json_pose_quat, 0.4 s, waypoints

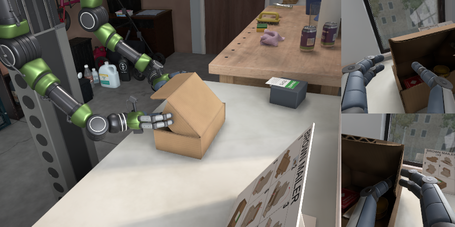R 512 -124 131, 98 16 14, 12 -96 26, 0, tips 0 -7 144, 12 12 146, -12 8 144. L 468 107 138, 95 -29 14, -24 -92 -33, 59, tips 0 39 145, 12 -38 146, -12 -37 147. Base. Camera 884 -858 607, -39 78 -49, 91 40 -8
{"right": {"position": [0.512, -0.124, 0.131], "rotation": [0.038, 0.642, 0.140, 0.753], "gripper": 0.000, "thumb": [0.000, -0.007, 0.144], "index": [0.012, 0.012, 0.146], "middle": [-0.012, 0.008, 0.144]}, "left": {"position": [0.468, 0.107, 0.138], "rotation": [0.013, -0.625, 0.205, -0.753], "gripper": 0.059, "thumb": [0.000, 0.039, 0.145], "index": [0.012, -0.038, 0.146], "middle": [-0.012, -0.037, 0.147]}, "base": [0.000, 0.000, 0.000]}

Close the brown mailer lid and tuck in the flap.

{"right": {"position": [0.513, -0.123, 0.130], "rotation": [0.039, 0.641, 0.143, 0.753], "thumb": [0.000, 0.000, 0.140], "index": [0.012, -0.010, 0.134], "middle": [-0.012, 0.004, 0.142]}, "left": {"position": [0.468, 0.117, 0.138], "rotation": [0.025, -0.565, 0.372, -0.736], "gripper": 0.060, "middle": [-0.012, -0.038, 0.147]}}
